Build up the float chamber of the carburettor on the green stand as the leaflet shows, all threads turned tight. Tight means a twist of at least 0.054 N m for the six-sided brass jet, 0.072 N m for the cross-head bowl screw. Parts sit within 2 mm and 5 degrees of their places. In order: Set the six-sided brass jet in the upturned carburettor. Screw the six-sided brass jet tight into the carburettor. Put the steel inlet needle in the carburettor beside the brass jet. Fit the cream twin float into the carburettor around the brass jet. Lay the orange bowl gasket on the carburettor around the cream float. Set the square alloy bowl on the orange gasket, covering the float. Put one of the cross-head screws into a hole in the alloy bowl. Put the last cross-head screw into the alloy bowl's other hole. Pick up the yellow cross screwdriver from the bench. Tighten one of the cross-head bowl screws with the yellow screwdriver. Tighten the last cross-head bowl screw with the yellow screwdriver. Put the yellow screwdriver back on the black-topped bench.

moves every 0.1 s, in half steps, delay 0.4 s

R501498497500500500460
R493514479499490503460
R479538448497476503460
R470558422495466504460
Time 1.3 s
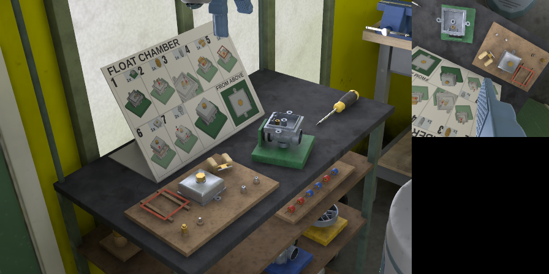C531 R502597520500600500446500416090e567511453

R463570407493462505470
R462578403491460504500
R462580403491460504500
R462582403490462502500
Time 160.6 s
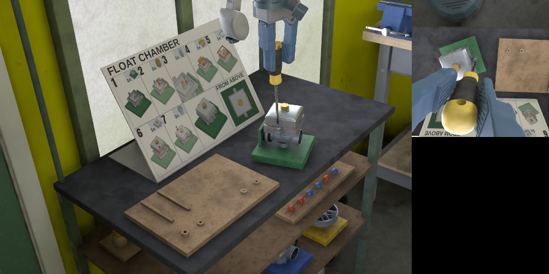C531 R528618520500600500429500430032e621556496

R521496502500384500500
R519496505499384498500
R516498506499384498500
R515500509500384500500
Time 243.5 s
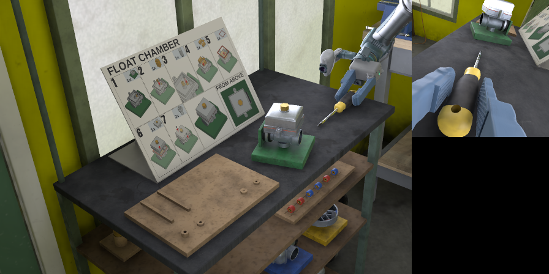C531 R583678591443534425421501561048e637594570

R497490503
R498474510
R505454515
R513428519
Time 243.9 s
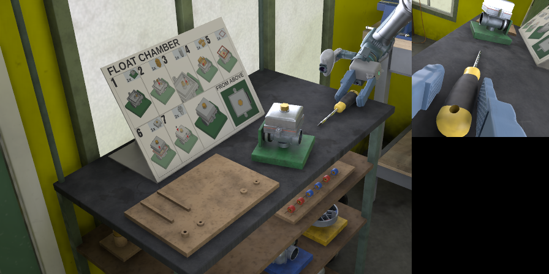C531 R583678591443534425421501561048e637594569

R519404524
R518412521
R510454509
R502488499
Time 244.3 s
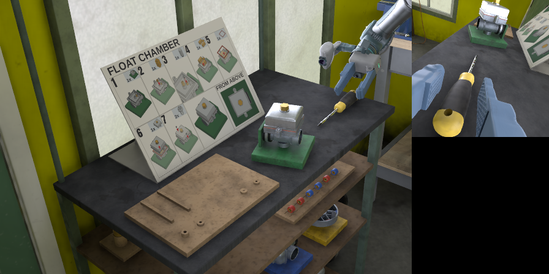C531 R584669595443534426421501561048e639591568

hold
hold
hold
hold
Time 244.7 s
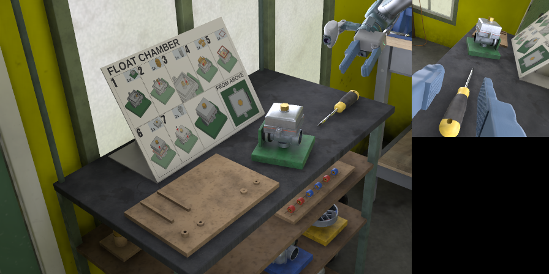C531 R586658598443534426421501561048e641588566

hold
hold
hold
hold
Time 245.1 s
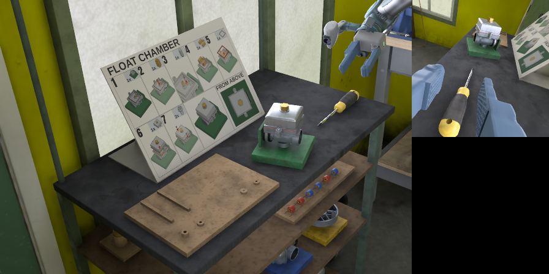C531 R586658598443534425421501561048e641588566

hold
hold
hold
hold
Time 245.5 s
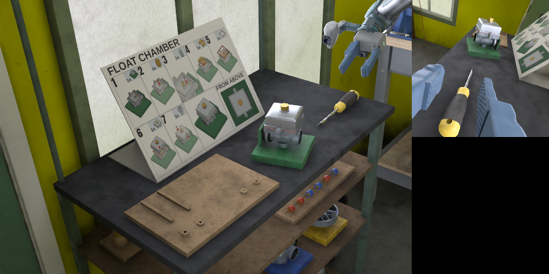C531 R586658598443534425421501561048e641588566

done
